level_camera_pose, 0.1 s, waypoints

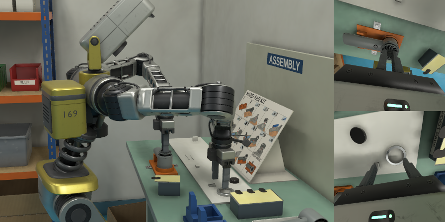R 185 557 1370, 0 100 1, 30 1 -95, 72. L -2 508 1563, 0 100 1, 21 1 -98, 14. Base. Camera 604, 0 23 97, 100 -1 0
R546639592500600501530501405072 L499627641500600501521501402014 B500500500

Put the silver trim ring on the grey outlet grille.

R550641588500600500521500402072 L500627641500600500521500402009
